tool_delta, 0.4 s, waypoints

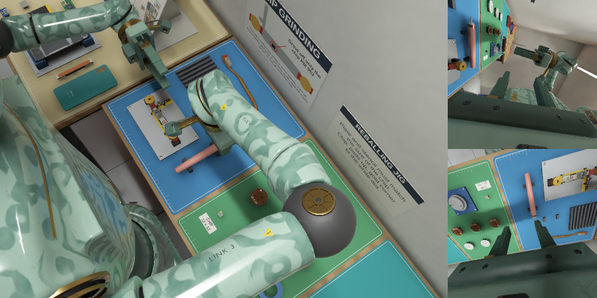R 12 815 345, 5 100 3, -54 0 84, 50. L -112 791 490, 55 0 -84, 0 -100 0, 50. Base. Camera 990, 3 93 37, 100 -3 0

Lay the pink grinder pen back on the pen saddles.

done
